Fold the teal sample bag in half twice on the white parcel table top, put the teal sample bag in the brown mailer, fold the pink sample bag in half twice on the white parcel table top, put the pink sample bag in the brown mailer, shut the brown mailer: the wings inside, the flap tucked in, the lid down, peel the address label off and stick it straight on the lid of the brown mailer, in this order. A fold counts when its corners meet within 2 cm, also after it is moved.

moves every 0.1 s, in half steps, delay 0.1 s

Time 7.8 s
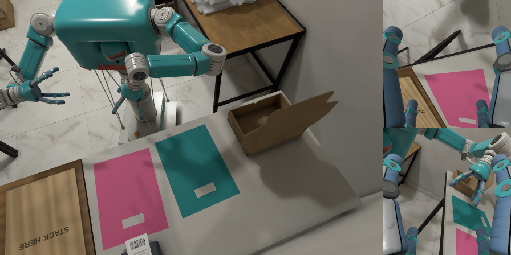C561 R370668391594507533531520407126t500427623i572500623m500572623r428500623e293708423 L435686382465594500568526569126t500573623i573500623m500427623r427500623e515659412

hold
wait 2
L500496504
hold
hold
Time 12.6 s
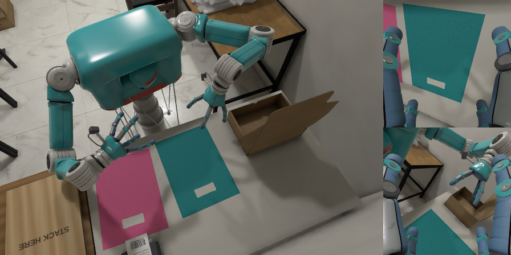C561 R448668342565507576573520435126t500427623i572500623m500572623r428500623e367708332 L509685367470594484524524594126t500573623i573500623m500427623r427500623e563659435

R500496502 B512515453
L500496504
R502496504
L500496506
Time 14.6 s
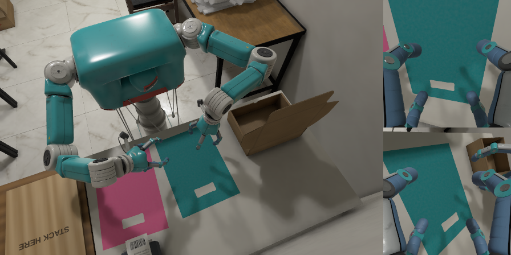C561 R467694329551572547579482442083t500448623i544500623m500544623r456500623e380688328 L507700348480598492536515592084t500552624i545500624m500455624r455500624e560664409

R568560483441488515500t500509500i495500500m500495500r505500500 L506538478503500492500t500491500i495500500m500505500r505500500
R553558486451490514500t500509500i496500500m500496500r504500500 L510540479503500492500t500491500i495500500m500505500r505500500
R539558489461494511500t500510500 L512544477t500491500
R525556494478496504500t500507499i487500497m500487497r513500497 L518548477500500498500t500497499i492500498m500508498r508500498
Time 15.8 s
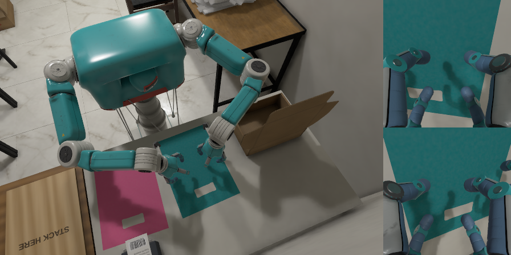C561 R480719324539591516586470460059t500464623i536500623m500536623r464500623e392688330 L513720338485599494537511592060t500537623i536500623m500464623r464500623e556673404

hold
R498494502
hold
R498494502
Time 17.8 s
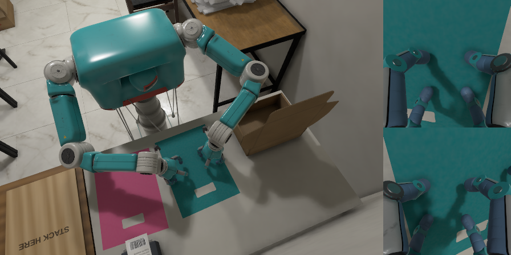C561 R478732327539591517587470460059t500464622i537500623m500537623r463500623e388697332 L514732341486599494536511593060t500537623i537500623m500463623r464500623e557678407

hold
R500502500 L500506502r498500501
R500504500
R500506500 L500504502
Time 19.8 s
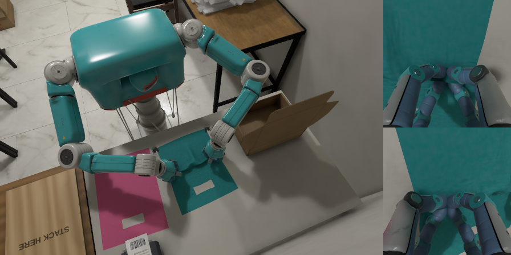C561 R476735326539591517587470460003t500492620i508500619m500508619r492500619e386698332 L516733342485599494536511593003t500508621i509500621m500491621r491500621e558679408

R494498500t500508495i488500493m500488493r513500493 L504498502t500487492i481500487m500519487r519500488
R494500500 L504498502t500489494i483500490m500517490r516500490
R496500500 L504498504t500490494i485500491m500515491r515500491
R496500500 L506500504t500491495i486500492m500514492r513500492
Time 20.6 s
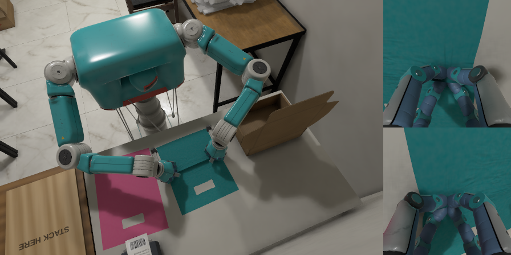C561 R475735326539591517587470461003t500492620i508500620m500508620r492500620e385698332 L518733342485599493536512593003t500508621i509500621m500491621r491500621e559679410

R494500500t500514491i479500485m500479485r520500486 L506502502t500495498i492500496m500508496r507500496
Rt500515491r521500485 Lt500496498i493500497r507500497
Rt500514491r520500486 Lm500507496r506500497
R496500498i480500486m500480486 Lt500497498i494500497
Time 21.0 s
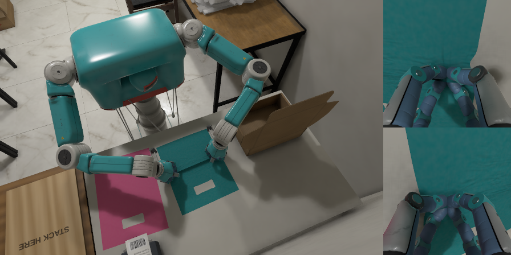C561 R474735326539590517587470461002t500492620i507500619m500507620r492500619e384698332 L518733343485599493536512593004t500508621i509500621m500490622r491500621e559679410

Rt500513492i481500487m500481487r519500487 Lt500497499i495500497m500506497r504500498
Ri482500487m500482487 Lt500496498i494500496m500508496r506500497
Ri482500488r518500488 Lt500492495i487500492m500514492r512500493
Rt500512492m500482488 Lt500488493i482500489m500519488r517500490
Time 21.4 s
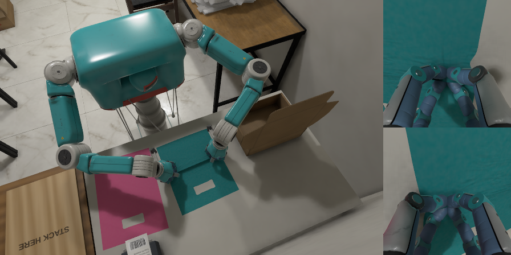C561 R474735326539590517587470461002t500492620i507500620m500507620r492500620e384698332 L518733343485599493536512593004t500508621i508500621m500491622r491500621e559679410

Rt500512493i483500489r517500489 Li482500489r517500489
Rm500483489 Lt500488493m500519488
Lr517500489
Rt500511493 Lt500489493m500518488
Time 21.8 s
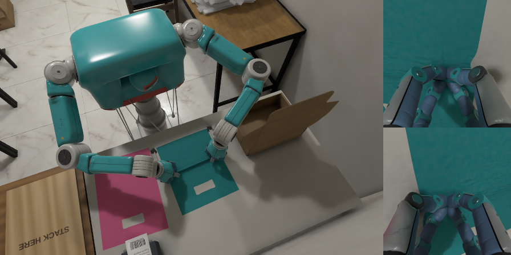C561 R474735325539590517587470461002t500492620i507500620m500507620r492500620e384698332 L518733343485599493536512593003t500507621i508500621m500491622r491500621e559679410

R496500500t500511494i484500490m500484490r516500491 L502498502i484500490m500518489r516500490
R498490500t500510494i485500490m500485490r515500491 L502488502t500489494
R498474500 L500474500m500517489
R500446498t500510494i486500491m500486491r514500491 L500446498
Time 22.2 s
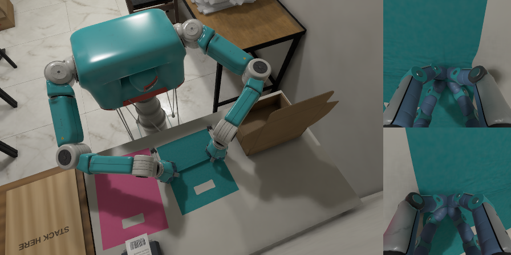C561 R474733325539591517587470461003t500492621i508500620m500508620r492500620e385697332 L518731342485599494536511593003t500507621i508500621m500491622r491500621e559677410

R500422496t500509495i487500492m500487492r513500492 L498422496t500490494r515500491
R500406494i488500493r512500493 L501408492i485500491m500516490
R499398490t500508495m500488493 L503400488500500502500r514500492
R499400484i489500493m500489493e511438485 L503400482t500491495i486500492m500515491
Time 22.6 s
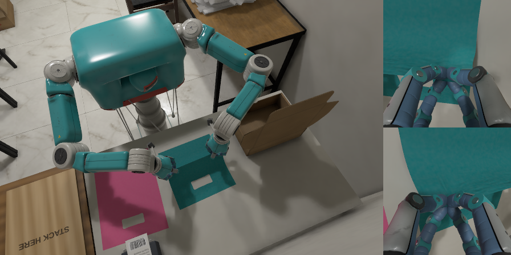C561 R475717324539591517587470461003t500492621i508500620m500508620r492500620e386691329 L518715341485599493536512593003t500507621i508500621m500491622r491500621e559671408

R502404476t500508496i489500494r511500494 L502402474498500502500i487500492r513500492
R503408464m500489494 L503408462498500504500
R504414452t500507496r510500494 L506416450498500506500m500514492r513500493
R505438436500502500500i490500494m500490494r510500494 L507438436497502508500t500492495r512500493e457462458
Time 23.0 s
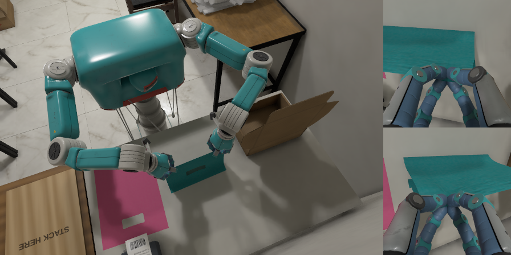C561 R476694315539591517587470460003t500491621i508500621m500508621r492500621e392673327 L519692332481598492536514592003t500507622i508500621m500491622r491500621e554659401

R506462428t500507497i491500495m500491495r509500495 L508462426495502508500i488500493
R505484436t500506497r508500496 L507486432496500506500m500513492
R504498450i492500496m500492496 L506500448498500506500
R502502472t500505497i493500496m500493496r507500496 L504502474t500492496r511500494
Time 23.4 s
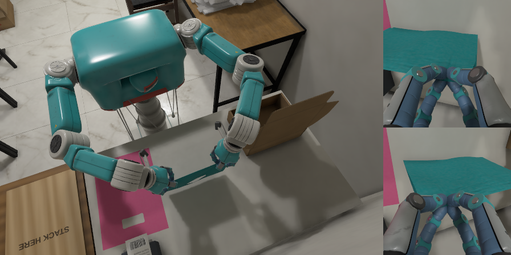C561 R477690303539591517587471460004t500491622i508500621m500508621r492500621e397666328 L520688319476597490536518592003t500507622i508500621m500491622r491500621e545656394

Rt500505498i494500497m500494497r506500497 Lm500513493
Rt500504498m500495497r505500498 L500496502
Ri495500498m500495498
Rt500504498m500496498r504500498 Lt500493496i489500494m500512493
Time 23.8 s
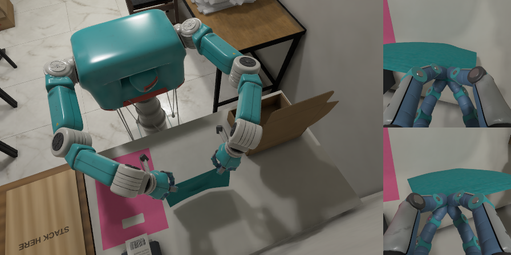C561 R477691300539591517587470460004t500491622i509500621m500508621r492500621e399665329 L521688317475596490536519592003t500507622i508500621m500491622r491500621e542656392

Rt500503498i496500498m500497498 Li490500494r510500494
Rt500503499i497500499m500497499r502500499 Li490500495m500511494r510500495
Rt500502499m500498499 Lt500494497i491500495r509500495
Ri498500499r502500500 Lm500510494
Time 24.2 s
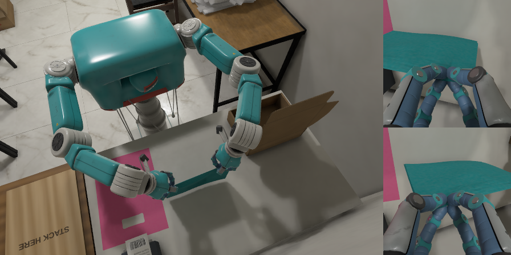C561 R477691300539591517587470460005t500490622i509500622m500509622r491500621e399665329 L521688317475596490535519592003t500507622i508500622m500491622r491500621e542656392

Rt500502499i498500499m500499499r501500500 Lm500510495r509500496
Rt500501500i499500500 Lr508500496
Rm500499500r500500501 Li492500496
Rm500500501 Lm500509495
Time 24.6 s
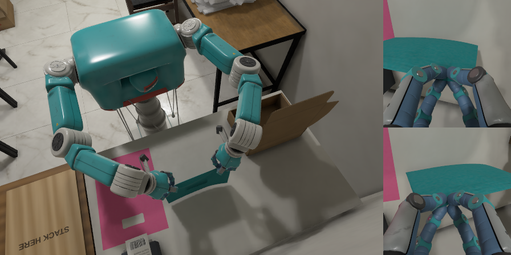C561 R477691300539591517587470460006t500490623i509500622m500509622r491500622e399665329 L521688317475596490535519592003t500508622i508500622m500491622r491500622e542656392

Lt500495497r507500496
Li493500497m500508496r507500497
Lt500496498r506500497
Li494500497
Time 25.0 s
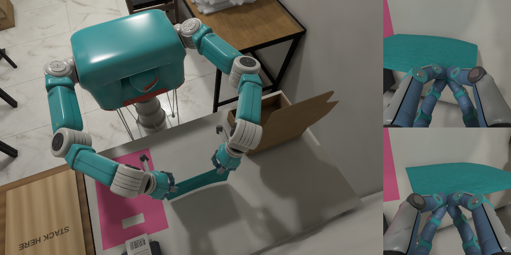C561 R477691300539591517587470460006t500490623i509500622m500509623r490500623e399665329 L521688317475596490535519592004t500508622i508500622m500491622r491500622e542656392

Ri500500501 Lm500507496
hold
Li495500497m500507497r505500498
Lm500506497
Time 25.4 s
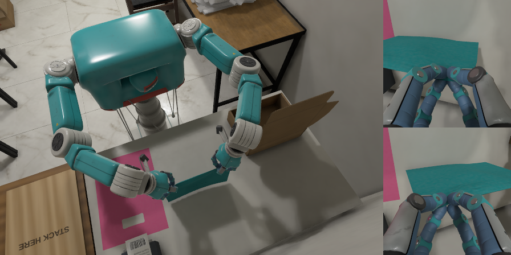C561 R477691300539591517587470460006t500490623i509500623m500509623r490500623e399665329 L521688317475596490535519592004t500508622i508500622m500491622r491500622e542656392

Lt500497498
Ri500500499 Li495500498
Lr504500498
Lr505500498
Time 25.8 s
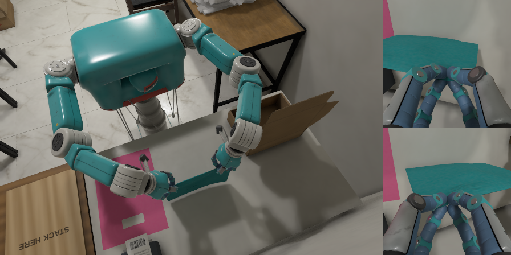C561 R477691300539591517587470460006t500490623i509500623m500509623r490500623e399665329 L521688317475596490535519592004t500508622i508500622m500491623r491500622e542656392

Lt500496498i495500497
Lr505500497
hold
hold
Li494500497m500507496
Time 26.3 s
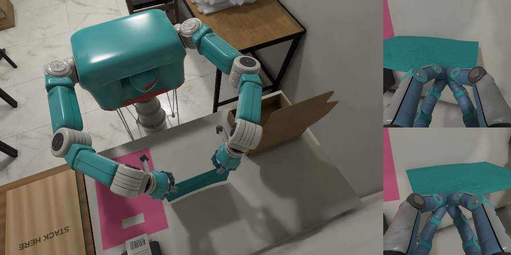C561 R477691300539591517587470460006t500490623i509500622m500509623r490500623e399665329 L521688317475596490535519592004t500508622i508500622m500491623r491500622e542656392

R498500502498500500500 L500500502498500500500r506500497
R497510508494500498500 L497510508494500498500t500495498m500508496
R495522516490500495500 L493522515490500495500i493500497
R488536527485500493500 L488536529484500495500
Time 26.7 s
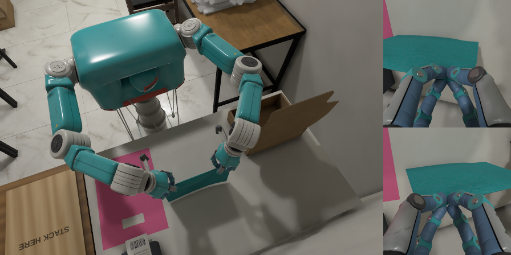C561 R477693301540591514586468461006t500490623i509500622m500509623r490500623e398667328 L520690318476596487536521591004t500508622i508500622m500491622r491500622e543657393

R483544539481500492500 L483542541480500494500t500496498i494500497
R478540550479500490500e435550491 L478538552479500492500i495500497m500507497r505500498
R475532558479500490500 L475530560479500492500t500497498i496500498m500505497r504500498
R473530562481500490500 L473530564479500492500t500498499m500505498r503500499
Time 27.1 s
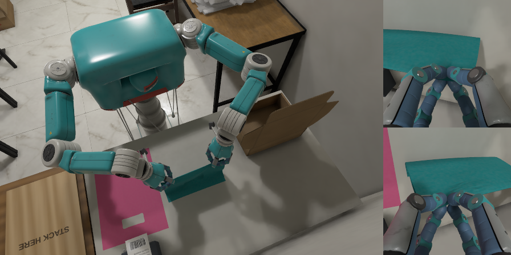C561 R473702309546589500584457466006t500490623i509500622m500509623r490500623e385678326 L517699326482595473537532587004t500508623i508500622m500491623r491500622e555663403

R475534562481500492500 L473532562479502492500i497500499m500504498
R475538560481498492500 L473534560481502492500
R475538558481498492500 L475538558481500492500
R475540556483500493500 L475540556483500493500t500498499i498500499r502500499
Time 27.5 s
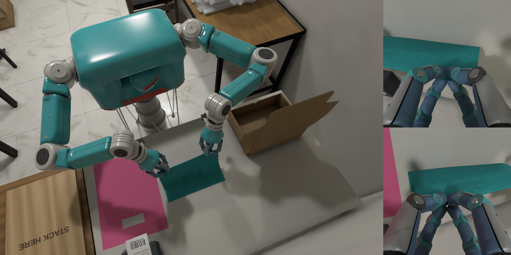C561 R467711324552584485580446474006t500490623i509500622m500509623r490500623e372689327 L511709340489589456540544581005t500508623i508500623m500490623r491500622e565669416

R478542554483500493500 L475540556483502493500m500503499
R478544552483500493500 L476542554482502495500i499500499r501500499
R478546550485500493500 L478542552484500495500t500499499r501500500
R480546551486500495500 L478544550486500495500m500502499
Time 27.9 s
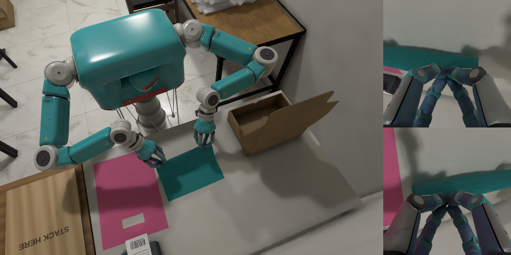C561 R463720334556579476577440481006t500490623i509500622m500509623r490500623e367696329 L507717350493584446542551575005t500508623i509500623m500490623r490500622e567674422

R480546547486500495500 L478544548488500495500m500503499e503536518
R485536539490498495500 L483534539490500497500t500497499i497500499m500504498r503500499e501530514
R488524527494500498500 L488522527492500497500i496500498m500505497r504500498e499524510
R493512513496500500500 L495510514t500496498
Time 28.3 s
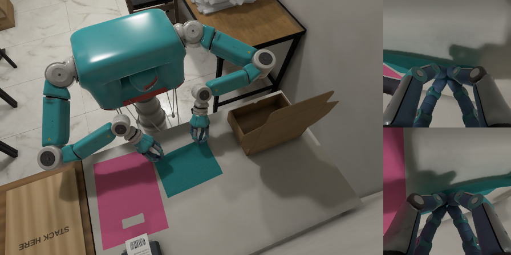C561 R459729343559575469575435487006t500490623i509500622m500509623r490500623e362706334 L502727360496579439544556570005t500509623i509500622m500491623r491500622e568683426

Lt500497498m500504498r503500498
Lt500498499i497500499r502500499
hold
Lt500497499i496500499m500505498r504500499
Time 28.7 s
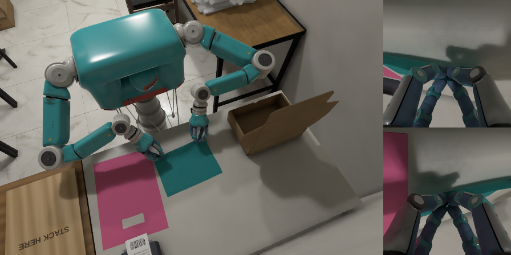C561 R459730344559574468575435487006t500490623i509500622m500509623r490500623e362706335 L502727360496579439544556570005t500509623i509500623m500490623r490500622e568683427

Li496500498
Rt500499500i502500501m500502500r498500500 Lt500499499i499500499m500502499r501500499
R500496502t500490501i511500502m500511501r489500501 L498496504t500510500i509500500m500492500r491500500
R500496504t500480501i521500501m500521501r480500501 Lt500521501i521500501m500480501r480500501
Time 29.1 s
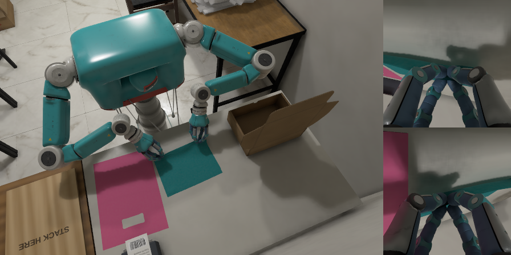C561 R459730343559574468575435487007t500490623i510500623m500510623r490500623e362706335 L502727360496579439544556570005t500509623i509500623m500490623r490500623e568683427

Rt500479500i522500500m500522500r478500500 Lt500523501i524500501m500477501r477500501
R498494504 L500494504t500516500m500482500
R498492506 L498492506
R498492506 L498492506
